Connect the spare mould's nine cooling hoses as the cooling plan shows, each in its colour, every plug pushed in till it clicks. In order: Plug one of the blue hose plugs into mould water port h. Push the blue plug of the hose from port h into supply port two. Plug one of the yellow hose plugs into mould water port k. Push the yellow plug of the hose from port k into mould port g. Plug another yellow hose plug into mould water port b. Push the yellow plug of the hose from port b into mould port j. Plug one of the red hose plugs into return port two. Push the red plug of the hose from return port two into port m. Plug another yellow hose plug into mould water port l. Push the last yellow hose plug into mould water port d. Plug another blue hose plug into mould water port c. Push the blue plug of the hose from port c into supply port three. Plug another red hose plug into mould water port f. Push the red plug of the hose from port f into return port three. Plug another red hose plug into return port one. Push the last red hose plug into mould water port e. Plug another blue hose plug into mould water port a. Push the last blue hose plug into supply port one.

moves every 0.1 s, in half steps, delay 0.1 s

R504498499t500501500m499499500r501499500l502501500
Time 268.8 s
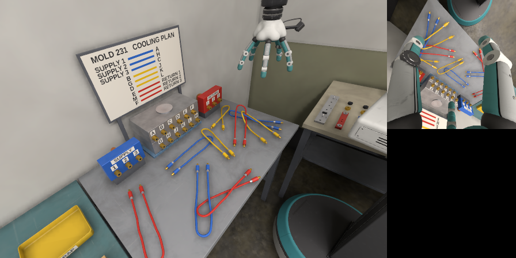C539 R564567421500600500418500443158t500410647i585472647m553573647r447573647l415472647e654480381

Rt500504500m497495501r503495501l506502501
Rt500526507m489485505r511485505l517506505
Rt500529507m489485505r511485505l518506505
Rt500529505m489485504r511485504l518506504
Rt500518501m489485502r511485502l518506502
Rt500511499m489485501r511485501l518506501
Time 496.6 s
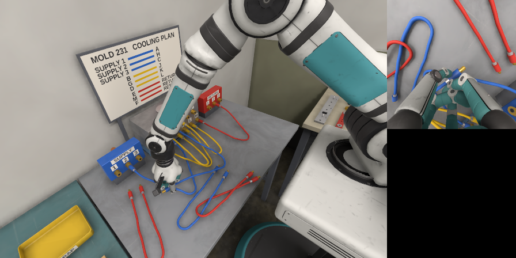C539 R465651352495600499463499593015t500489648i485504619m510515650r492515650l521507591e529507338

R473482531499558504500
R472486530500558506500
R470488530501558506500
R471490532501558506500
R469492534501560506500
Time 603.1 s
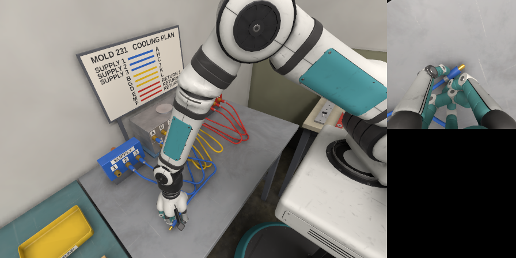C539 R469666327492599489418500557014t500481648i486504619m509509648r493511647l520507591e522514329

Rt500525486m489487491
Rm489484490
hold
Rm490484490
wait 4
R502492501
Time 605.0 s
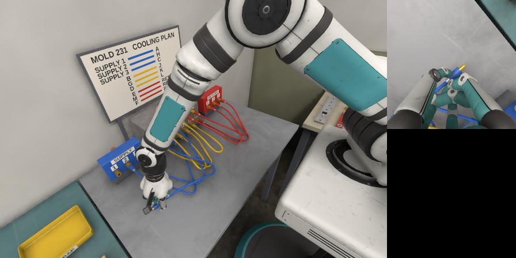C539 R457652336489599493449500586013t500487648i486504619m509513650r494513648l520507591e526509331

R466484521500556500500
R466486521500556500500
R466486521500556500500
R466486521500556500500
R465486523500556500500
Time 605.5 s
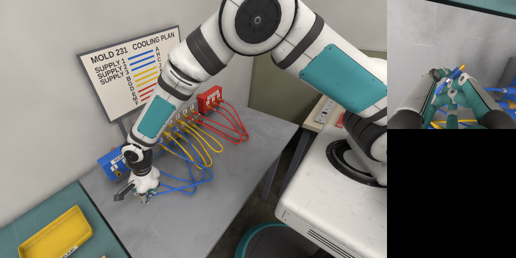C539 R445648343488599500505500600013t500488648i486504619m510513650r495513648l520507591e523512332

R463488524500554498500
R461488524500554500500
R459492525500556500500
R454492530500554500500
R445500536500544500500
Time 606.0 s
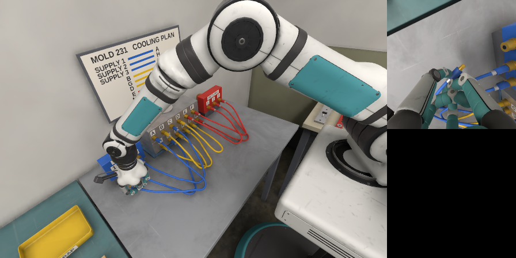C539 R434646350491599506554500584013t500488648i486504619m510513650r495514648l520507591e519519333

R440508542500532500500
R450518539500518500500
R465522531
R484512518
hold
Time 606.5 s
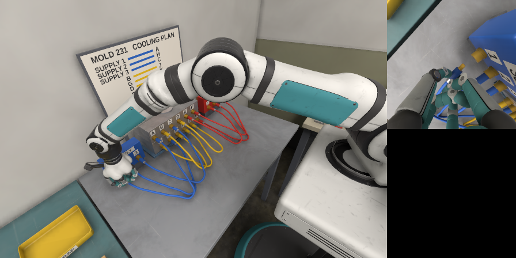C539 R420649360493599508574500567013t500488647i486504619m511513650r496514648l520507591e512536338

R504496499
hold
hold
R502498500
hold
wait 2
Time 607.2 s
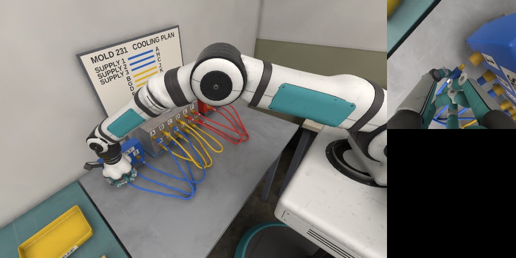C539 R419650360493599508574500568013t500488647i486504619m511513650r496514648l520507591e511537338

hold
R502496500505508503500
R500496500508512508500
R500496498509514510500
R500496500508512508500
R502496500505508505500
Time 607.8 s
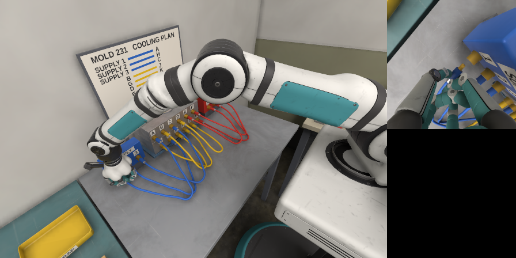C539 R419650360489599513578500562013t500489647i486504619m511513650r496515648l520507591e512535336

R502498500
hold
hold
hold
R499494504498504499500
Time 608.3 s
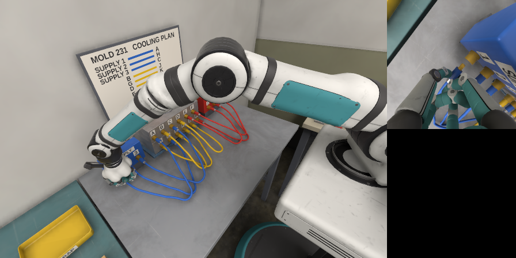C539 R418650360488598516581501559013t500488647i486504619m511513650r496515648l520507591e512534336

R494492510495508495500
R493496512495508497500
R493498512
R494496510500500500500
R496496507
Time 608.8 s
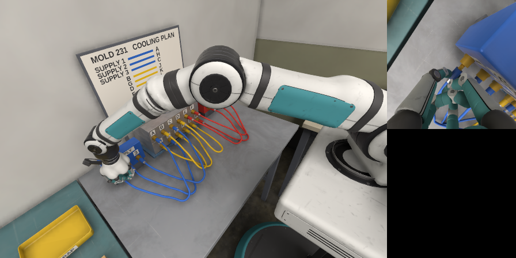C539 R416649363490599514583500556013t500489647i486504619m511513650r496515648l520507591e511538337

R497496505
hold
hold
R496496507
R491494513
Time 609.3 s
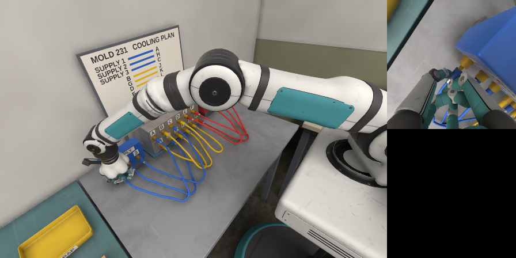C539 R416649363491599514583500556013t500489647i486504619m510514650r495515648l520507591e511540338

R487492516
R487492516
R486490520
R487492522
R488492519
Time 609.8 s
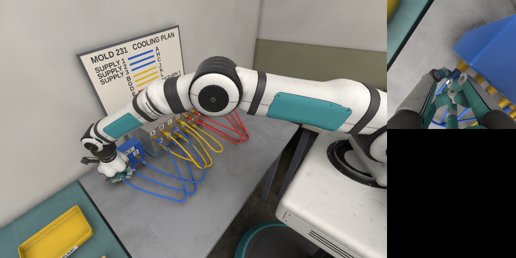C539 R414649365492599513583500556014t500489647i486504619m508514650r493516649l520507591e510544339

hold
hold
R500494506
R506496499
R509498496
